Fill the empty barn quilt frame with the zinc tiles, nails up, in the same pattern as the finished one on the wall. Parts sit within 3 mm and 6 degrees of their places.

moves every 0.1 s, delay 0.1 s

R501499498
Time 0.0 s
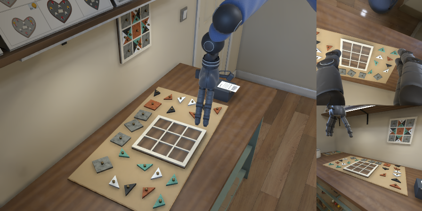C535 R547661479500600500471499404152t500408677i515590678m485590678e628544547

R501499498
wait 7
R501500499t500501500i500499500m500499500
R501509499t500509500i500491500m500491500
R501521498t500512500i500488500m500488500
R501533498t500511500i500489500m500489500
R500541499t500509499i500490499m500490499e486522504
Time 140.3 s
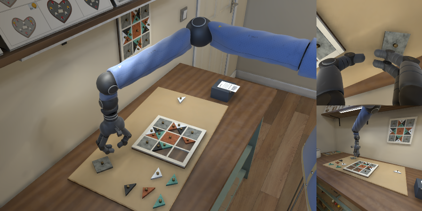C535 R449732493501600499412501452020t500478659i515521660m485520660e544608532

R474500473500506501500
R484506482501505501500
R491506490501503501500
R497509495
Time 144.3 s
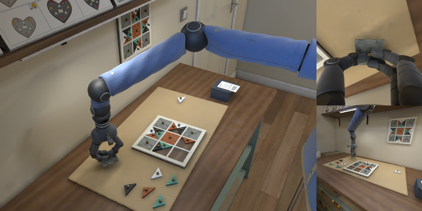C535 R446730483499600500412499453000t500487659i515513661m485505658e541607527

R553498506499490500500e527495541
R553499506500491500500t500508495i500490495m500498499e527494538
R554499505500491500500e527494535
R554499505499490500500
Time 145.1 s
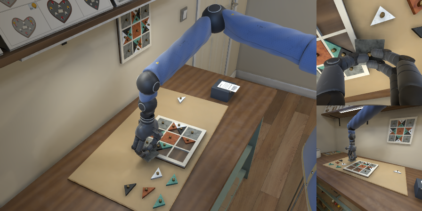C535 R491730488496600499428496430000t500487659i515514661m485503657e566602560

R553499506500490500500e529498525
R549499505500491500500e527500522
R542499504500491500500e524501519
R531502503500492500500e519503515
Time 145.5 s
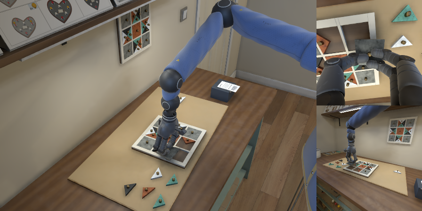C535 R512730491495600499439496421000t500487659i515514661m485503657e578601570

R520505501500493500500e511505508
R509507499
R503508499500498499500
R501506500
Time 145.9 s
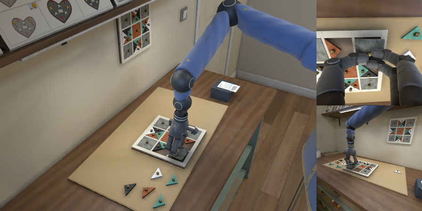C535 R522732492494600498447495415000t500487659i515514661m485503657e583602574

R501503499
hold
hold
hold
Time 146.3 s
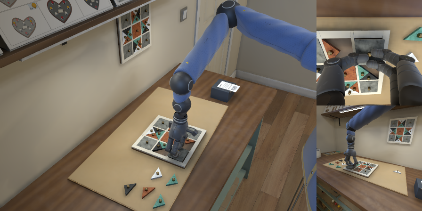C535 R522734493495600498448496415000t500487659i515514661m485503657e583603574

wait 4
R500500500499500501500
R500502500498499502500
R500502500498499501500t500507496i500489494
R501502499
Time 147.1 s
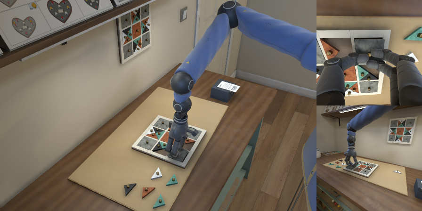C535 R522735493493600496448494415000t500487659i515514661m485503657e584604576

R503501499
R505500499
R504502499500500499500
R501504499501500498500
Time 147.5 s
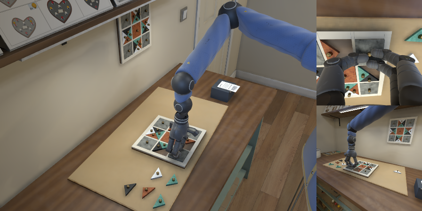C535 R523736493494600496449493415000t500487659i515513661m485503657e585605576

R499504499501500496500
R499503498501500496500
R499501498501500498500
hold
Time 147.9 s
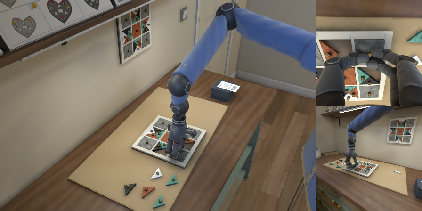C535 R522738493499600497448497414000t500487659i515514661m485503657e582606574

hold
Rt500503498i500494497
R500499499t500499500i500499500
R500496499t500498500i500502500m500502500
R500492499t500497500i500503500m500503500
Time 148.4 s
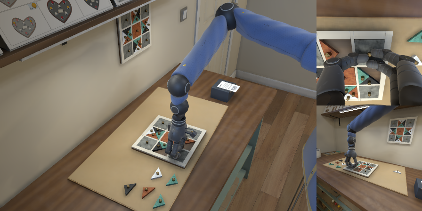C535 R522738493499600497448497414000t500486659i515513661m485503657e581606574

R501489499t500496500i500505500m500505500
R501487497t500493500i500508500m500512502
R497488487501501500500i500505500m500513503e491493493
R492490474501503499500m500511503e479494484
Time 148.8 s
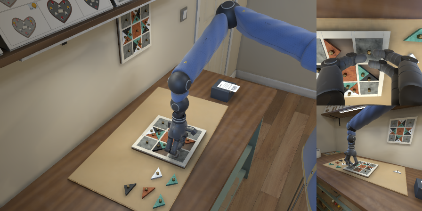C535 R522734492499600497448497415012t500481659i515520661m485511657e582604574

R487494460501504499500i500500499m500507502e468499474
R484497452501504499500e464502470
R484499448501504500500e462504465
R483499447501504500500e462504462
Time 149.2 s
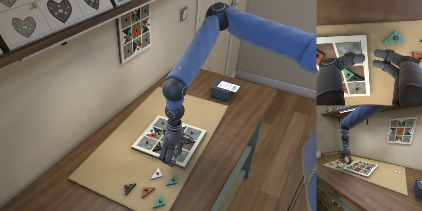C535 R516732475500600498444499417020t500478659i515520660m485520660e569602563

R483499446500504500500e464506460
R483498446500504500500e466505459
R484499446500504500500
R483498446500504500500
